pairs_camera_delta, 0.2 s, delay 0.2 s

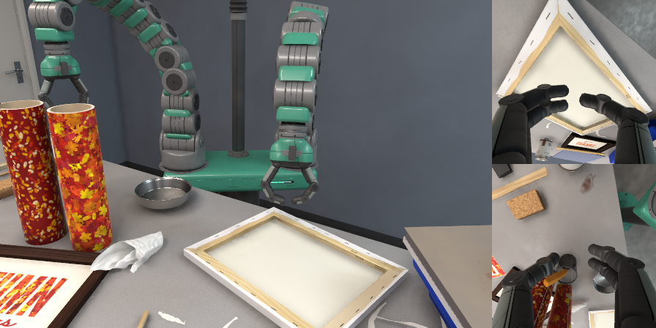R -486 -145 1039, -1 93 36, 77 -22 59, 43, tips 0 -30 146, 12 29 147, -12 29 147. L 93 90 845, -6 99 10, 100 6 -7, 14, tips 0 16 129, 12 -15 131, -12 -15 131. Camera 477, 1 -93 -36

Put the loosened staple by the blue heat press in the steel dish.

R: position x=+0 y=+0 z=+0 rotation rx=+0.1 ry=+0.0 rz=+0.0 thumb thumb_x=+0 thumb_y=-1 thumb_z=+0 index index_x=+0 index_y=+0 index_z=+0 middle middle_x=+0 middle_y=+0 middle_z=+0 | L: position x=+80 y=+34 z=-36 rotation rx=+6.4 ry=+10.8 rz=-0.1 grip=-1 thumb thumb_x=+0 thumb_y=+1 thumb_z=+0 index index_x=+0 index_y=-1 index_z=+0 middle middle_x=+0 middle_y=+0 middle_z=+0
